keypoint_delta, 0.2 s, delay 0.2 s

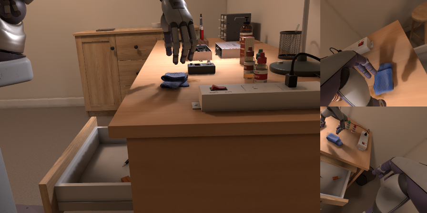R -337 -18 571, 0 100 0, 93 0 -36, 106, tips 16 -12 136, 28 115 137, 5 116 138, -18 116 134. L 32 115 779, -2 99 12, -30 -13 94, 62, tips 16 -12 137, 26 -91 138, 5 -91 138, -15 -92 134. Camera 942, -2 32 95, 100 5 0

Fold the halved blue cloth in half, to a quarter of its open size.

R500500500 L505496487458491510519504510t501510500i501490500m500490500r499490500
